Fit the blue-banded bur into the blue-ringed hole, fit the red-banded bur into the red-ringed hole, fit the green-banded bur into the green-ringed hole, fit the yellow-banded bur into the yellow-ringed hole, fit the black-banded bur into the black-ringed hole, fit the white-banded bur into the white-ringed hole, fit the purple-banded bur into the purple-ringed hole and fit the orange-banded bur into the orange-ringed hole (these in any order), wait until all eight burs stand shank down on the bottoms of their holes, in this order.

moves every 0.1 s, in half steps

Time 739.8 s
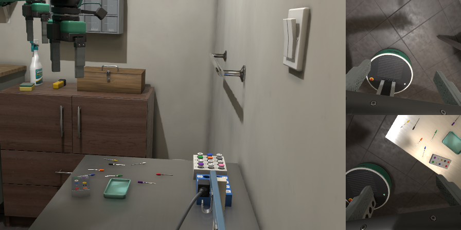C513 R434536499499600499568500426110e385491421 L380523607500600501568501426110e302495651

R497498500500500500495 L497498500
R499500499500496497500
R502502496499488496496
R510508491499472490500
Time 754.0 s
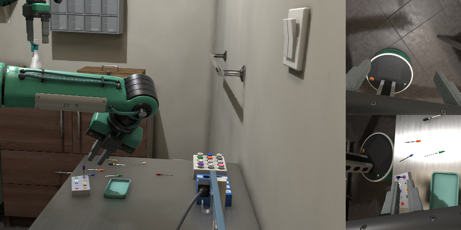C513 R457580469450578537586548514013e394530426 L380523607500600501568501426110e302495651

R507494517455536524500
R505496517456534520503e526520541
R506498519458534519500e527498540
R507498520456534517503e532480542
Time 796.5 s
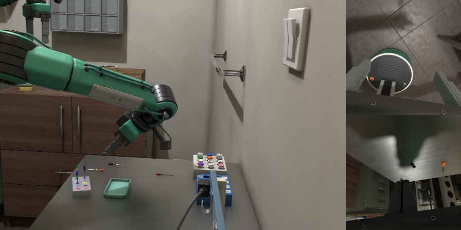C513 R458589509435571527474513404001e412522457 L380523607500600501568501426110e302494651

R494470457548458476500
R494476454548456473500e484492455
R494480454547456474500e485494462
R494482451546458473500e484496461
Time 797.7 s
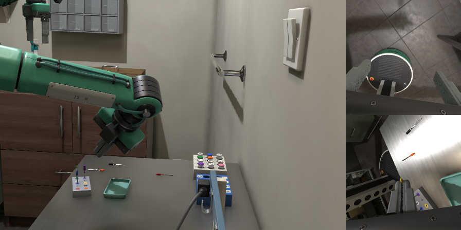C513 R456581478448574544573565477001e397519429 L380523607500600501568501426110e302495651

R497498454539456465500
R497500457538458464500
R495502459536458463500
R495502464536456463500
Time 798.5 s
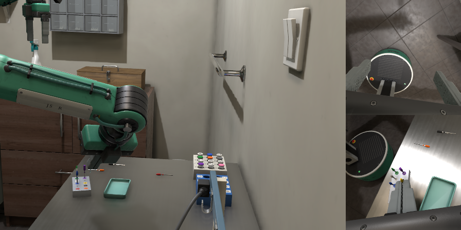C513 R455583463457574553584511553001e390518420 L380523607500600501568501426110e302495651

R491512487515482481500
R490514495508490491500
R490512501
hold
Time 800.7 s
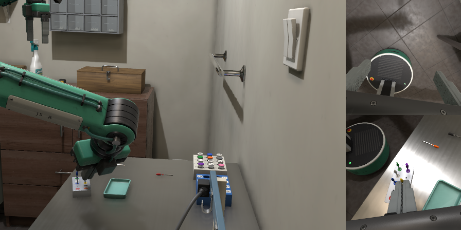C513 R452589463459573554580500560001e388518418 L380523607500600501568501426110e302495651

R496500501
R496502501
hold
hold
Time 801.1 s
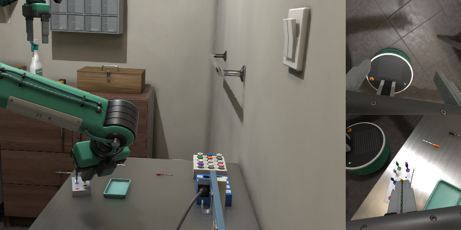C513 R452590463459573554580500560001e388518418 L380523607500600501568501426110e302495651

hold
R497500500
R497504500
R497506500
R497506500
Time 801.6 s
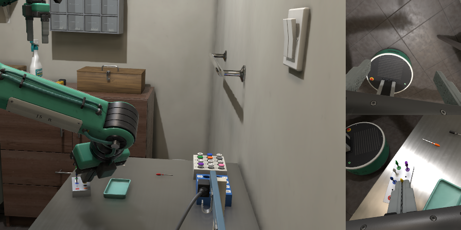C513 R452591463459573554580500560001e388518419 L380523607500600501568501426110e302495651

R497504500
R497502500
hold
R497500500500500500514
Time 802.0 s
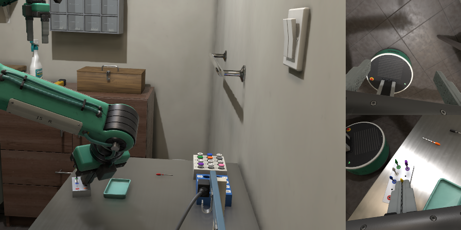C513 R452592463459573554580500560001e389519419 L380523607500600501568501426110e302495651

R497500500500500500509
hold
hold
R497496500
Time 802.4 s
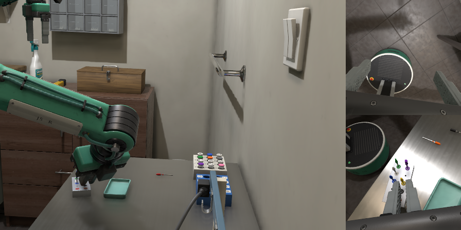C513 R452592463459573554580500560010e389519419 L380523607500600501568501426110e302495651

R502486496
R508476491499500499500
R513464491499498493500
R517458498500496482500
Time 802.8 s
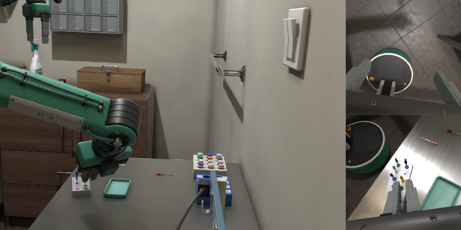C513 R454588462460574554579499561010e388518419 L380523607500600501568501426110e302495651

R518458514498490462500
R517464528495486443500
R517472541491482436500e457494463 Le503502497
R516480548490480437503
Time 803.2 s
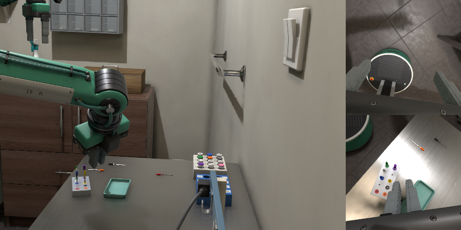C513 R458582467484586547569475569010e381516412 L380523607500600501568501426110e302495651

R515486556487480440500
R512492562482480441503
R510494566478478442500
R509498567475478445504
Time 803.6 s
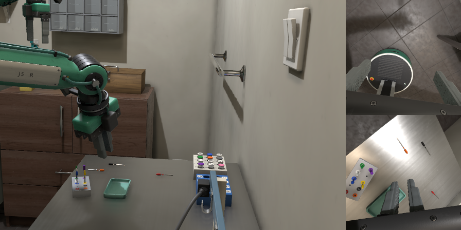C513 R462580479515592535543461582016e377515409 L380523607500600501568501426110e302495651

R507502568472478444500
R506508567469480447503
R505510565466480450500
R505514560463482452504
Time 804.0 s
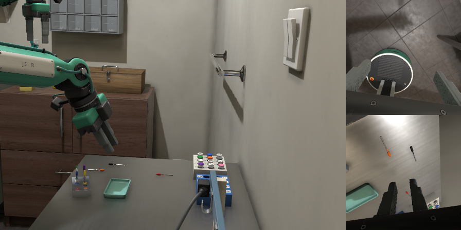C513 R464582493545587519516471594023e381515412 L380523607500600501568501426110e302495651

R502516554462484454500
R501518547463486458504
R501522537469490468500
R500524527479494479500
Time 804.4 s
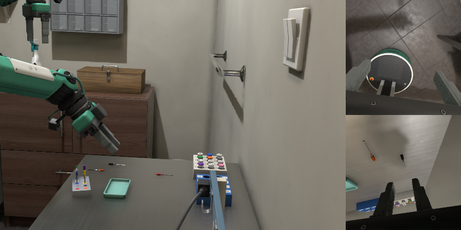C513 R465587503567574504500494600031e390519420 L380523607500600501568501426110e302495651

R498522515488496489500
R498516507
hold
R497500500
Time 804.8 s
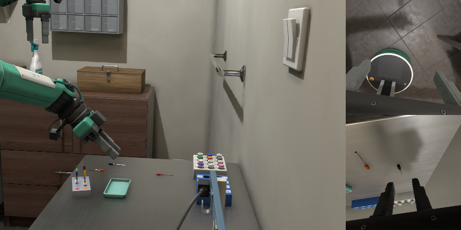C513 R465591505570571501498500600031e393520423 L380523607500600501568501426110e302495651

hold
hold
hold
R499508499500500500488
R500518497
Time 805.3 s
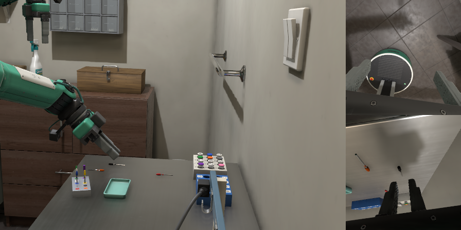C513 R465592505570571501498500600019e393520423 L380523607500600501568501426110e302495651

R500522497500498500500
R501518499
R499514499
R497508500
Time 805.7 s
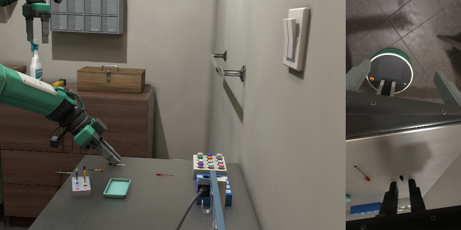C513 R466596504570571502497500600019e394521424 L380523607500600501568501426110e302495651

R497502500
hold
hold
R497500500
hold
R499498501
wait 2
R499498501500500500481
hold
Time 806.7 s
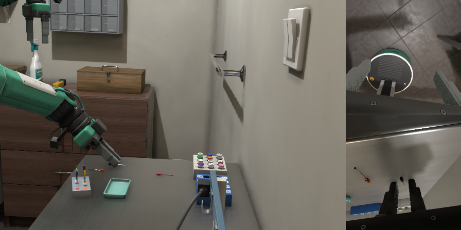C513 R466596504570571502497500600019e394521424 L380523607500600501568501426110e302495651

hold
hold
R499498499
hold
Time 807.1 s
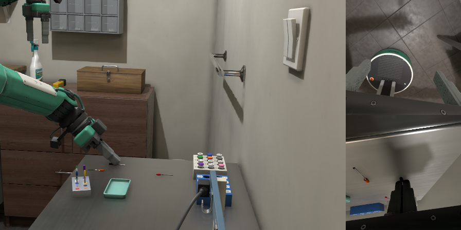C513 R466597504570571502497500600001e394521425 L380523607500600501568501426110e302495651

hold
hold
R497498500
hold
R497500500
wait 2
R497486497
R498472491503500503500
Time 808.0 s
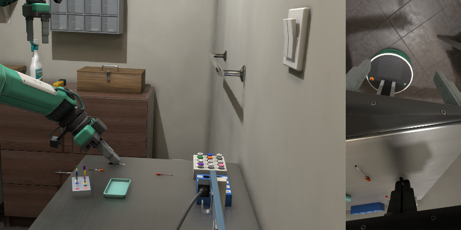C513 R466595504570571502497500600001e393521424 L380523607500600501568501426110e302495651

R499456477512502516500
R497452463521506532500
R496456450526508544500
R496464447527510548500
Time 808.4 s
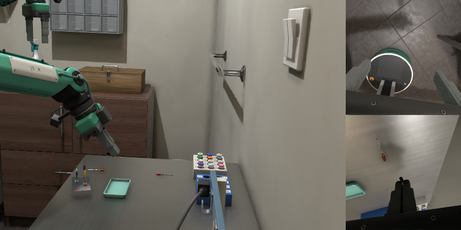C513 R465587496551585511504485599001e387517417 L380523607500600501568501426110e302495651

R495472443525512553500
R492476437525514555500
R490480431523514559500
R487484428522516561500
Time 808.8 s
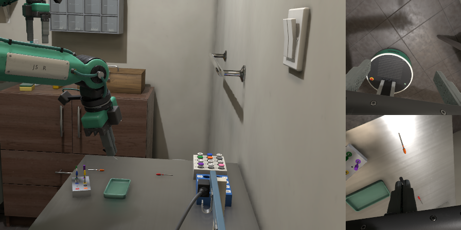C513 R464583482516596524523473593001e382515413 L380523607500600501568501426110e302495651

R484490431518516562500
R483494432513516563500
R480500435509514564500
R481504439506514564500
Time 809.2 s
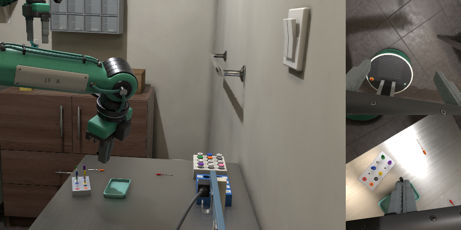C513 R461582468476591534544479587001e386516417 L380523607500600501568501426110e302495651

R478508448503512564500
R478512458501510558500e553520560
R478516469497508545500e542516551
R477518477497504532500e530512540
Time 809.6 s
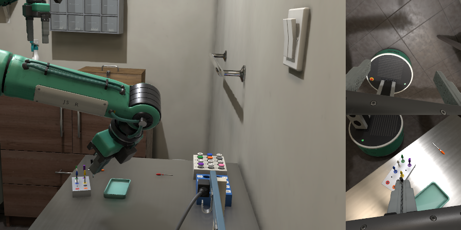C513 R457585460447576538555497583001e395520426 L380524607500600501568501426110e302494651

R478518487497502518500
R486512496
R490506501
hold
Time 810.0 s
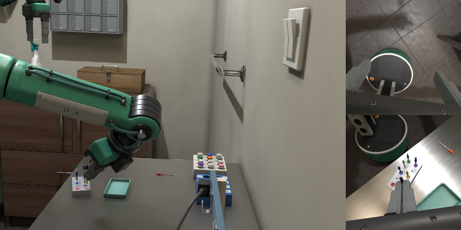C513 R455587459443573538556500583001e397521428 L380523607500600501568501426110e302494651

R497500500
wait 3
R496496501
hold
hold
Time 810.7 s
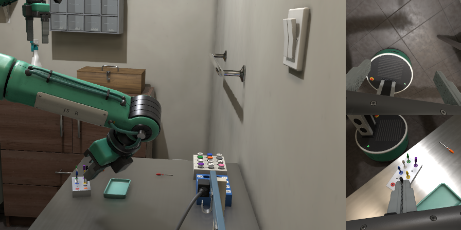C513 R455587459443573538556500583001e397521428 L380523607500600501568501426110e302494651

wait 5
R494498502
R491498505
R490500504
R491500502
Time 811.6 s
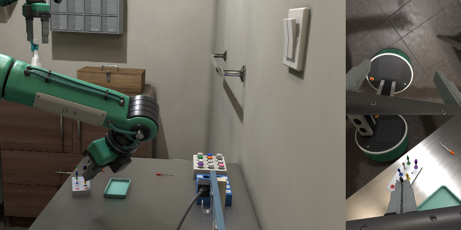C513 R454588460443573538556500583001e396521427 L380523607500600501568501426110e302494651

R494502500
hold
R497500500
R496500501
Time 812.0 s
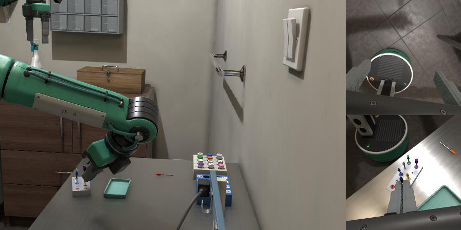C513 R454589460443573538556500583001e396521427 L380523607500600501568501426110e302494651

R496500501
R497500500
R497500500
R497502500
hold
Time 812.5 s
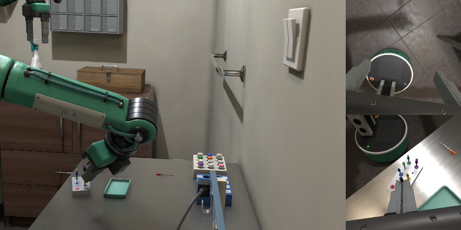C513 R453589460443573538556500583001e396521427 L380523607500600501568501426110e302494651

hold
R497498500
R497496500
R499494501
R499492501
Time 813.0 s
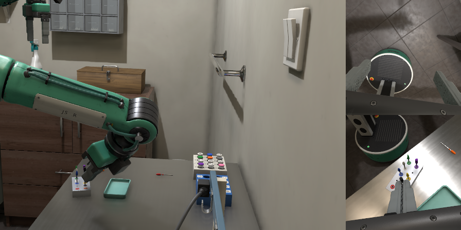C513 R454589460443573538556500583001e396521427 L380523607500600501568501426110e302495651

R497494500
hold
R497500500
R497500500
